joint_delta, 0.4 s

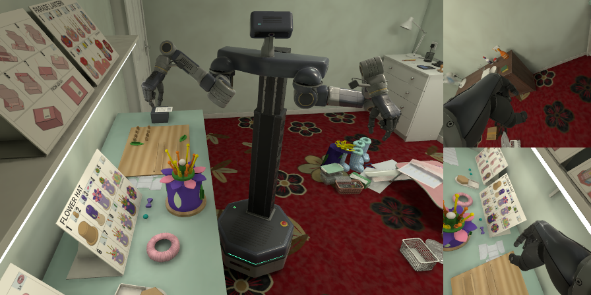R joints -22 102 55 105 -75 -106 -63, 432 -362 1219, 0 0 -100, 97 -26 0, 8, tips 15 30 125, 16 63 126, 6 44 74, -10 41 66, -22 39 60. L joints 104 92 -45 106 75 -107 43, 302 520 1218, 0 0 -100, -64 -77 0, 26, tips 15 -18 125, 15 -75 126, 6 -44 74, -10 -40 66, -22 -39 60. Torso joints 616. Base. Camera 1377 412 1730, -77 -37 -53, -43 90 0

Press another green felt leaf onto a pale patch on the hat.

R502501501500500499499501t500500500i500500500m500500500r500500500l500500499 L500501501501501499501501t500500500i500500500m500500499r500500500l500500500 B499497453
